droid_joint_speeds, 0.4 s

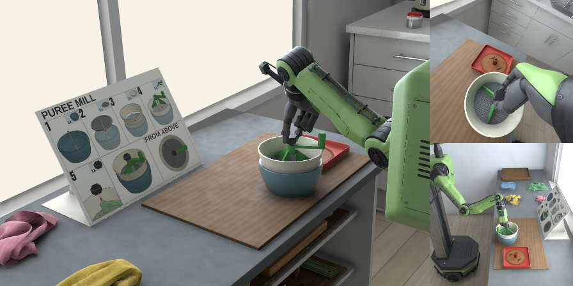R joints 38 27 82 -110 83, 583 -416 149, 20 22 -95, -5 -97 -24, 15, tips 15 25 124, 15 67 125, 6 44 63, -10 43 56. Torso joints 689. Base. Camera -189 808 764, 59 -70 -40, -78 -62 -5

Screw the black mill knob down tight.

[-0.35, 0.05, 0.46, 0.22, 0.74, 1.00, 0.000, 0.000, 0.000, 0.000, 0.000, 0.000, 0.000, 0.000, 0.000, 0.000, 0.000, 0.000, 0.000, 0.000, 0.000, 0.000]
